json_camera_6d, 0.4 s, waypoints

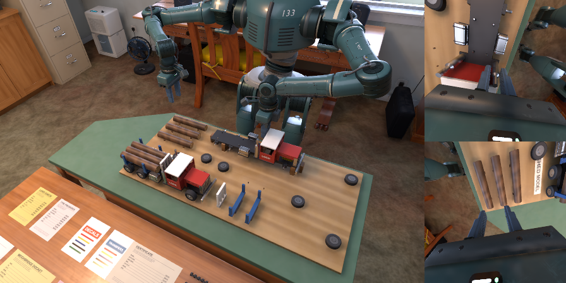R -155 -187 1155, 6 72 70, -48 63 -60, 40. L 205 -35 1080, 6 72 69, 48 -63 61, 21. Base. Camera 845, -6 -72 -69
{"right": {"position": [-0.155, -0.187, 1.155], "rotation": [0.873, 0.298, -0.387, -0.484, 0.632, -0.605], "gripper": 0.040}, "left": {"position": [0.205, -0.035, 1.080], "rotation": [-0.874, -0.296, 0.385, 0.482, -0.628, 0.610], "gripper": 0.021}, "base": [0.000, 0.000, 0.000]}

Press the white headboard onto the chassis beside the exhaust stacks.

{"right": {"position": [-0.155, -0.187, 1.155], "rotation": [0.873, 0.298, -0.387, -0.484, 0.632, -0.605], "gripper": 0.040}, "left": {"position": [0.197, -0.075, 1.032], "rotation": [-0.897, -0.271, 0.349, 0.439, -0.644, 0.626], "gripper": 0.021}, "base": [0.000, 0.000, 0.000]}
